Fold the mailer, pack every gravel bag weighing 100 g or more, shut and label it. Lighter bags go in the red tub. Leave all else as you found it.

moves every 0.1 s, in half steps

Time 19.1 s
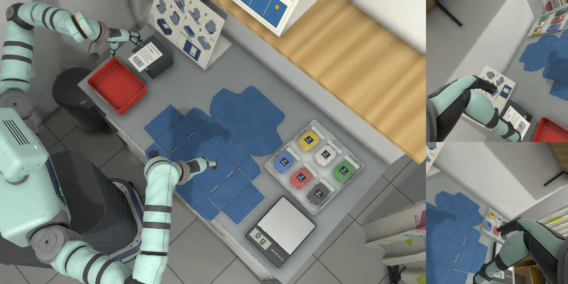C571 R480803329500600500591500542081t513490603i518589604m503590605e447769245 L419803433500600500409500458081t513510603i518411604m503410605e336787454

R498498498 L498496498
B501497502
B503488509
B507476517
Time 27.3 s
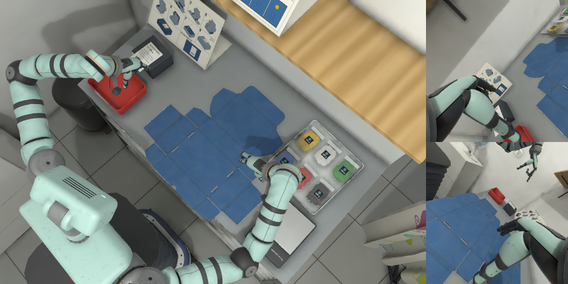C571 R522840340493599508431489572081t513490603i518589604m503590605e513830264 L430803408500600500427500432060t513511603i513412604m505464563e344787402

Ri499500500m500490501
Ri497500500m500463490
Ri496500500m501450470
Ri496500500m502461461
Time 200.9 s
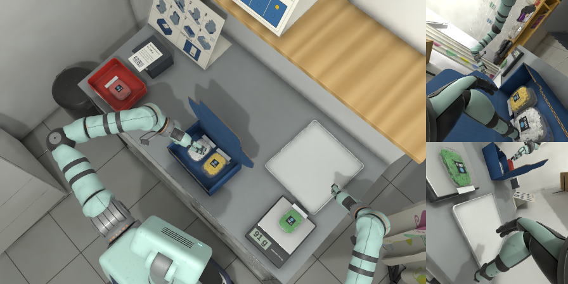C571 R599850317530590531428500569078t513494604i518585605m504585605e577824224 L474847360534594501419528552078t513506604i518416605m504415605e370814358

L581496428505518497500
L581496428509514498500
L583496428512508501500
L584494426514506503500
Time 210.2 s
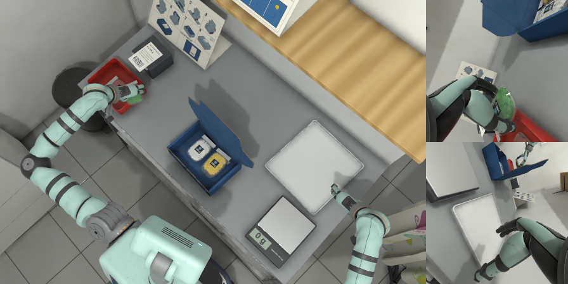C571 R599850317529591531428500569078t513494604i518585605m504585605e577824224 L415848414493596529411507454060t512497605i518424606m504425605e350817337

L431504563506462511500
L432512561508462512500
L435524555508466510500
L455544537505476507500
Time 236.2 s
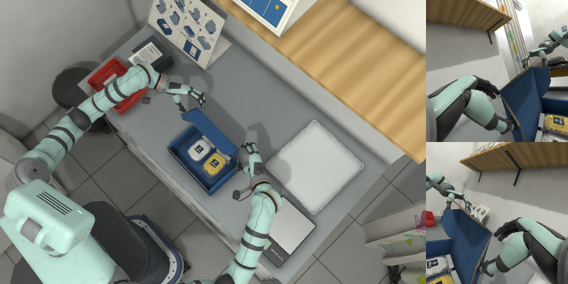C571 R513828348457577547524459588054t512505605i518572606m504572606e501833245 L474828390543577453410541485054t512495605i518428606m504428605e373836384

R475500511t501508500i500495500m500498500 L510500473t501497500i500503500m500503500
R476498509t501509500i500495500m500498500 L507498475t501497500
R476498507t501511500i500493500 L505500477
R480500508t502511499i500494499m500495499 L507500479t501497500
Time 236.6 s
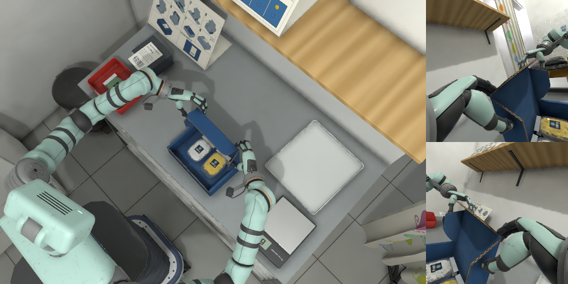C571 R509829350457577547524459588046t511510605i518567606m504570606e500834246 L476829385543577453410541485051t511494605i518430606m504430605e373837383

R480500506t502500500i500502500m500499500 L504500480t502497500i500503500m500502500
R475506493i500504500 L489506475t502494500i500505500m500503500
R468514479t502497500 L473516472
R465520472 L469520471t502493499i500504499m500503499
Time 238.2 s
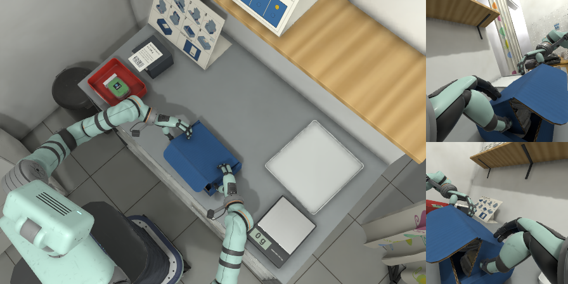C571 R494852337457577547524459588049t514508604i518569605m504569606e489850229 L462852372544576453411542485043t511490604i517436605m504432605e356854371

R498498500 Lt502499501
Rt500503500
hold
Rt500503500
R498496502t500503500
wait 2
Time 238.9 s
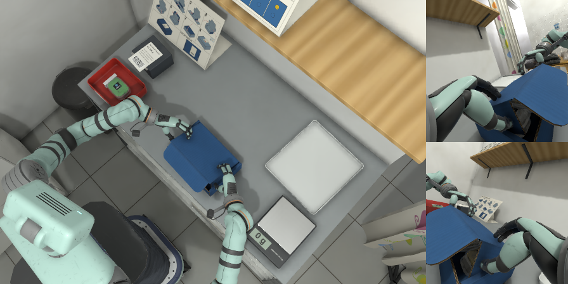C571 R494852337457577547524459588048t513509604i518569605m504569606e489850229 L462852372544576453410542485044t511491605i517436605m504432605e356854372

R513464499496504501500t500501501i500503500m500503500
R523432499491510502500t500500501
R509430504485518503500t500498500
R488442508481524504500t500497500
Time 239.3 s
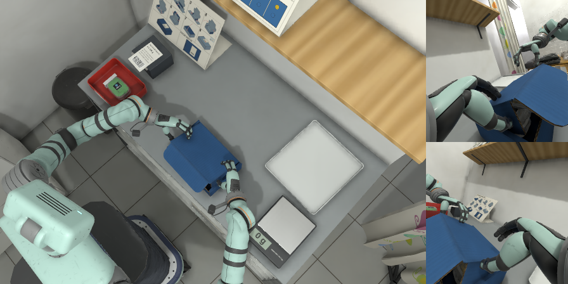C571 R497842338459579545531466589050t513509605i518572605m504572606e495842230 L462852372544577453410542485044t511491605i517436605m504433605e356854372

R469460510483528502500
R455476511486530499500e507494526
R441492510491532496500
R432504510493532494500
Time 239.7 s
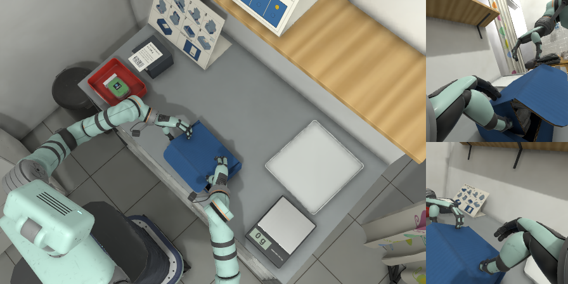C571 R488837340470584544551475583053t513507605i518572605m504572605e497840236 L462852372544576453410542485044t511491605i517436605m504433605e356854372

R428510509495532495500
R430510511493534494500
R437512519490530498500
R443514529489522504500
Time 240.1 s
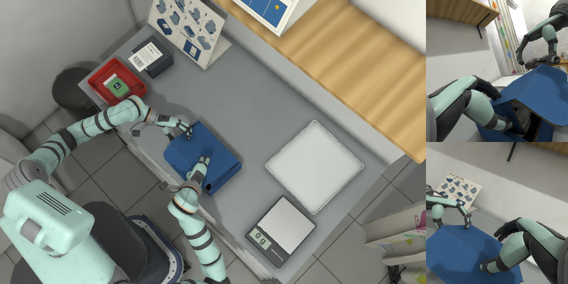C571 R474840344484588545568477569053t513507605i518572605m504572605e491846249 L462852372544577453410542485044t511491605i517436605m504433605e356854372

R457516540486512509500
R470518545483504513500 L501498504
R478510534490500510500 L506486536
R483500521 L514476568
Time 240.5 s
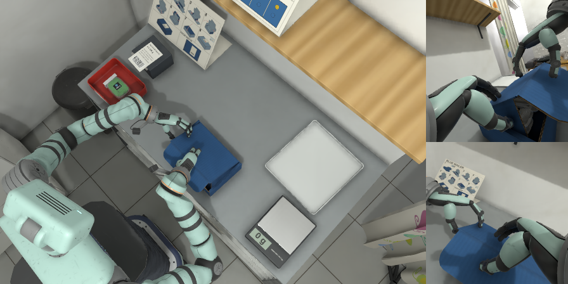C571 R466844352479590537573489567053t513507605i518572605m504572605e485846262 L462851376544577453410542485043t512490605i517436605m503435605e357853373

R486496515500500502500 L535498575t501500500i500496500m500499500
R487496514 L553530567i501494500m500495500
R487496514 L550550542
R485496513 L535556516
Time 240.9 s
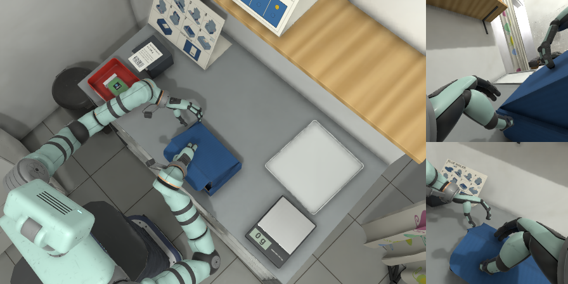C571 R463844356478590537574490567053t513507605i518572605m504572605e483845267 L472856390543576452410541485046t513490605i518431605m503432605e369848376

R483496513 L515554497i500499500
R483496513 L499546485
R490496508 L495524487
L497506493
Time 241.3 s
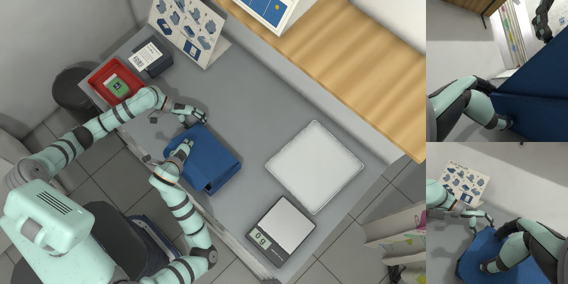C571 R460843359479590537573490567053t513506605i518572605m504572606e482845270 L473866389544576452410542485048t513490605i518429605m503431605e371851372

hold
Rt500500499 Li500502500
Rt499500499
Lt500501499
Li500503500
R501496496t499501500
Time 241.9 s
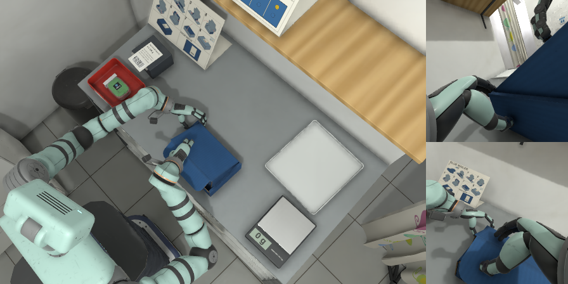C571 R460843359478590537573490567054t513506604i518572605m504572606e482845270 L473866389544577453410541485048t513491604i518429605m503431605e371851372

hold
R499498496
Li500503500
hold
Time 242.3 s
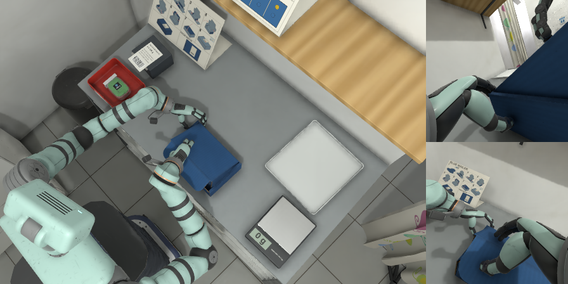C571 R460843359478590537573490567053t513507604i518572605m504572606e482845270 L474866389544577453410541485049t513491604i518430605m503431605e371851372

hold
R504504501508498491500t500500501
R509512504516498483500 Li500503500
R511514506514500485500 Li500504500
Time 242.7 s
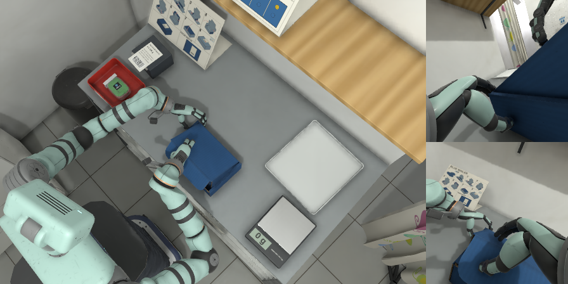C571 R462845360485589543572480567055t513505605i518572605m504572606e482846267 L473866389544577453410541485049t513491604i518430605m503431605e371851372

R512514509510500490500
R514514511t499503500
R512514509503500497500
R504514501506500493500t498505500
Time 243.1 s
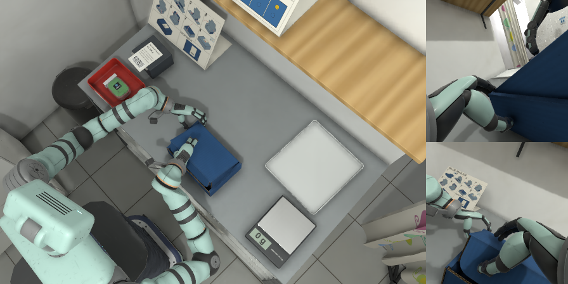C571 R464848362488588546571474566056t514503605i518572605m504572606e483846265 L473866389544577453410541484048t513491604i517430605m503431605e371851372

R497518495513500486500
R493520492516500483500t498506500
R492518490516500485500t498507500
R495510493510500490500
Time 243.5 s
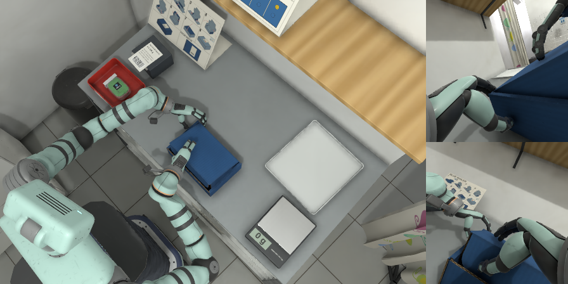C571 R463852361497583555567461563054t514505605i518572605m504573606e483850260 L474866389544577453410541484048t513491604i517430605m503431605e371851372

Rt498504500i500499500m500499500
Rt499507500i500495500m500497500
R500498500
R498498498498500502500t499505500i500498500 L496490499t500496500i501502500m500503500
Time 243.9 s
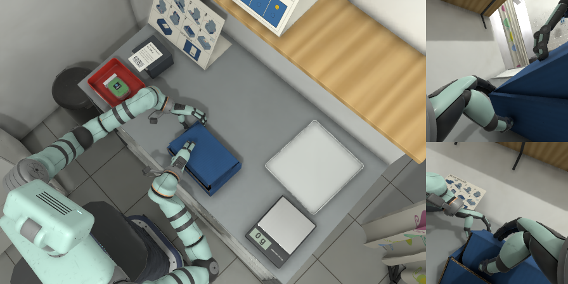C571 R463852361498583555567460563051t514506605i518568605m504573606e482850260 L473866389544577453410541484048t513491604i517430605m503431605e371851372

R490492490489500512500t500501500i500502500m500499500e500494510 L491460514502496502500t500491500i500501500m500508500e497488512
R480486481479500522500t500499500i500504500m500501500 L481428531505492505500t500487500m500512500
R476484478474498527500t500497500i500505500 L457422530510486512500t500497500i500503500m501500500
R478490477473498529500t500496500i500504500m500499500 L434432522515482517500t500493499i500509499m500500499
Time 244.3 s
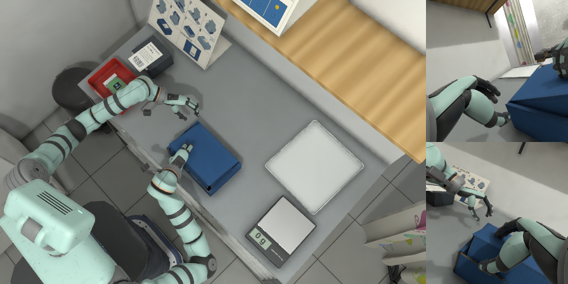C571 R459851357483589542571482568057t514505605i518572605m504578606e481850263 L466853395541582461409536479035t513482604i518432605m504438605e365847377

R483498476474500527500t500496500i500504500m500499500 L422442522517480518500t500501500i500502500m500502500
R489506477474500527500m499498500e493498515 L419450525517478516500t500498500i500505500
R496520481473500529500t500499500 L419464536518476512500t500498501i500504501
R499528484474500527500m499497500 L419480544519476506500m500503500e428492501
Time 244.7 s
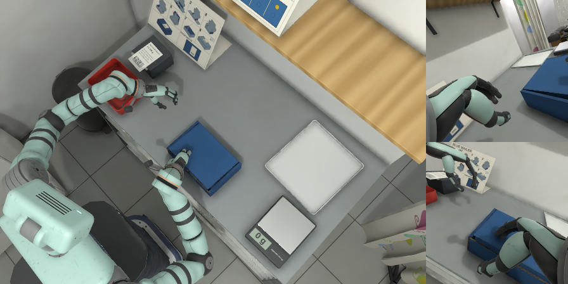C571 R456854352464590524572511568061t514503605i518575605m504578606e478851266 L448844403538590480411531467027t513480604i518439606m503441605e348840384

R500520490484500515500m499497500 L419494552521476498500i500505500e432508483
L422502559522476493500t500496499i500504499m500503499
Rm499498500 L424508559523476491500t501489497i500508498m500505499
L424510559523476491500t500497499i500503499m500501500
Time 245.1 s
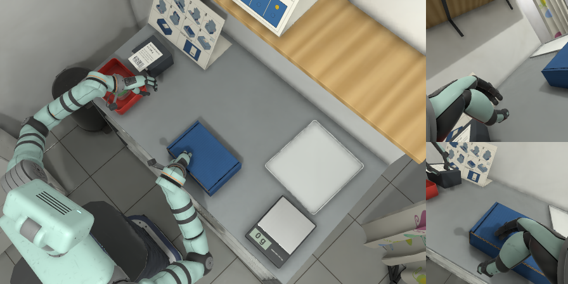C571 R456856352460589520572517568060t513503605i518575605m504576605e478851266 L432845417545589502420542457015t514473603i518446604m504445604e333843379

L424510559523476491500t500493499i500505499m500502500
L423512561523474491500t499506502i500497501m500498501e462530457
L423512561523474491500e471532455
L425512562523476491500e474526458
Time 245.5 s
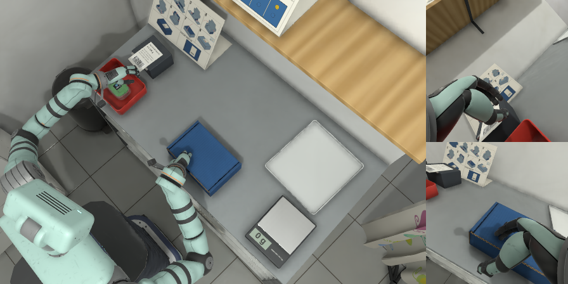C571 R456856352460589520572517568060t513503605i518575605m503575605e478851266 L415848431549583525432555452020t513476604i518444605m503444605e323848370

L425512562523476491500m500499500e480524459
Rm500501500 L428512556522476493500t500501500e487522464
L454508533513484495500
L483502511
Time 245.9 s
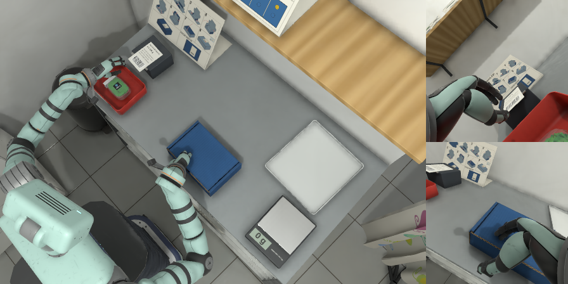C571 R456856352460589520572517568060t513503605i518575605m503576605e478851266 L403850442549577541441564450022t513478605i518444605m503444605e319851363

L498500502502498500500
Rm500501501
R503494497500498500500t499502500i500498500m500497500 L502500498
R514478493500490498500t499507500i500492500m500492500 L511514504506498493500
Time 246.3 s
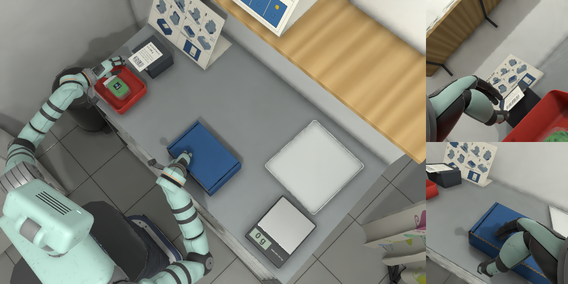C571 R457855351460590519571517569058t513503605i518574605m503574606e478850266 L404851442549576542442565451022t513478605i518443605m503444605e319852362

R527462489501480494500t499511500i500489500m500488500 L524528513514500485500
R539468488504472493500t500510500i500494500m500495500 L529534519516500483500
R544484487504468491500t500503500i500495500m500495500 L526532520514498485500
R546494485504466491500t500503500 L523518517508498491500
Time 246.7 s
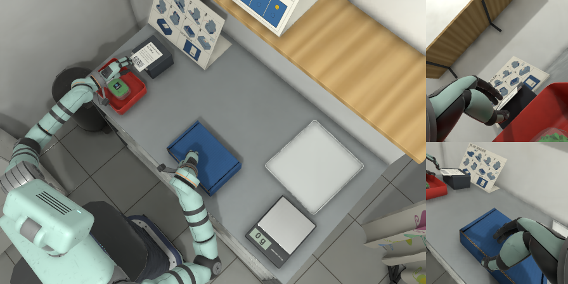C571 R466850349462592513555511583040t513513605i518565606m503565606e485846263 L410858447557565549451576457022t513478605i518443605m503444605e323854363

R547494483504466491500t500501500 L519504514505500497500
R547494483504466491500t500508499i500494499m500496499 L519498514
R546494485504466491500t500501500i500499500m500499500 L517496514500500500500
R546494485504466491500 L511496506
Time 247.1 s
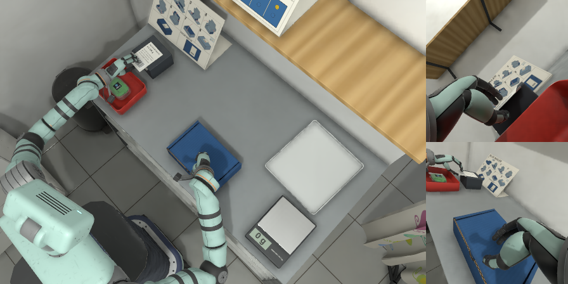C571 R476849346466594506532505595033t513516605i518562605m504562605e490844257 L414859451558564550451577458022t513478605i518443605m503444605e326852367

R546494485502466490500t500498500m500502500e512492490
R544494485502466490500m500501500
R544494485504466491500i500501500
R545494483504466489500 L500496498
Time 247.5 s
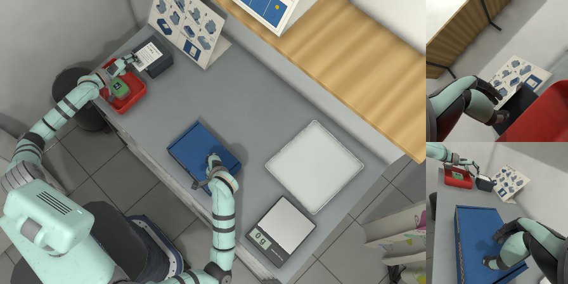C571 R486849343472596500506502600036t513515604i518563606m503564605e493841255 L414859451558564550451577458022t513478605i518443605m503444605e326852367

R547494483504466489500
R546494485504466491500
R544494485504468491500
R545496483502466490500
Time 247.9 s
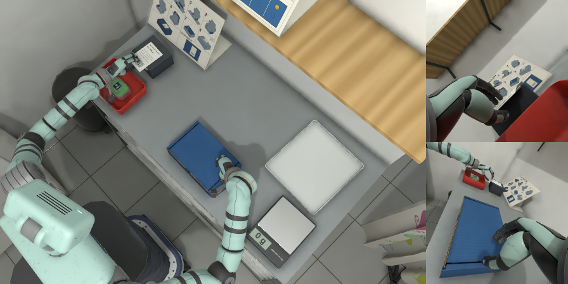C571 R497849340480598497480499598036t513515604i518564606m503564605e496838255 L414859451558564550451577458022t513478605i518443605m503444605e326852367

R545494483503466488500
R545494483504466489500
R544494485504466491500
R544494485502466490500
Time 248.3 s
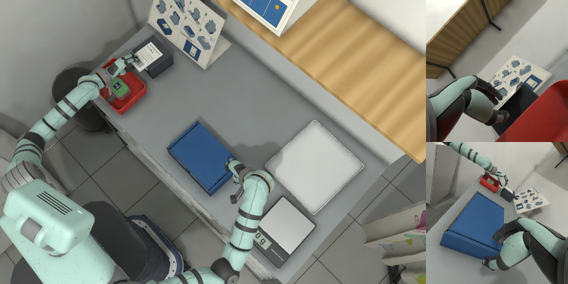C571 R507848337488599495455499589036t513515604i518564606m503564605e498832257 L414859451558564550451577458022t513478605i518443605m503444605e326852367

R542494485502470490500e504478521
R525496489504482493500
R507498495
hold
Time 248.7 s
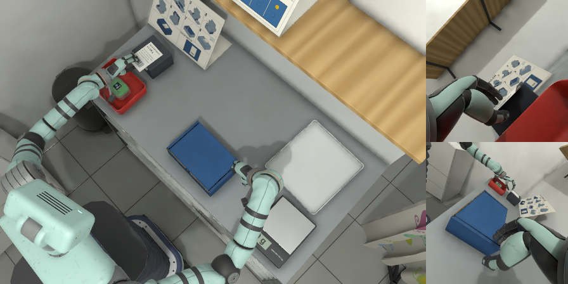C571 R512848335493600496445499583036t513515604i518564606m503564605e499830259 L414859451558564550451577458022t513478605i518443605m503444605e326852367

R498496498
Lt500497500i500502500m500503500
Lt500494500i500504500m500505500
Li500505500m500505500
Lt500495500i500505500m500505500
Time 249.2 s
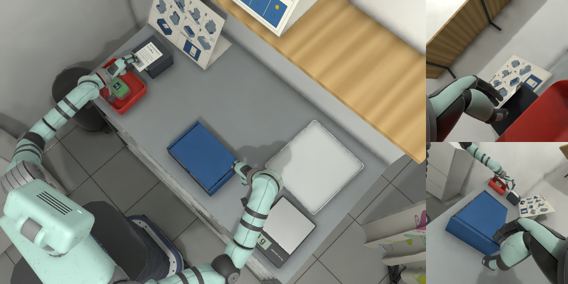C571 R512848335493600496445500583036t513515604i518564606m503564605e499830259 L414859451558564550451577458014t513474605i518447605m503448605e326852367

Lt500495500i500505500m500505500
Lt500495500i500505500m500505500
Lt500495500i500505500m500505500
Lt500494500i500505500m500500499
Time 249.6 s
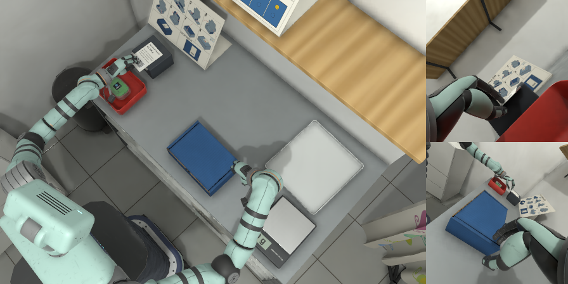C571 R512848335493600496445500583036t513515604i518564606m503564605e499830259 L414858451558564550451577458007t513470605i518452605m503451606e326852367

Lt500497499i500502500m500502499
Lt501493497i500503498m500503498
Lt501492497i500505498m500504499
hold
